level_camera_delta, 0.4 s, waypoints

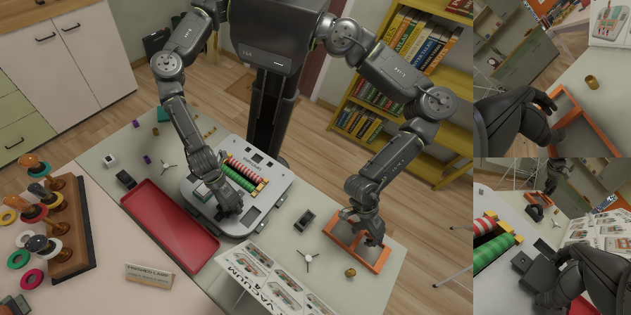R 10 733 327, -2 100 1, 76 2 -65, 49, tips 13 6 105, 20 67 105, 5 68 105, -8 36 47, -18 36 42. L 429 753 232, 0 100 0, -72 0 70, 32, tips 13 -17 104, 20 -61 105, 5 -61 105, -8 -34 56, -18 -33 50. Base. Camera 813, 3 82 57, 100 -4 0

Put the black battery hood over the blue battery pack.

R501505499500500500485t501518498i499491499m499492499r500500500l500500500 L500500500500500500501t500501500i500500500m500500500r500500501l500500500 B500500500
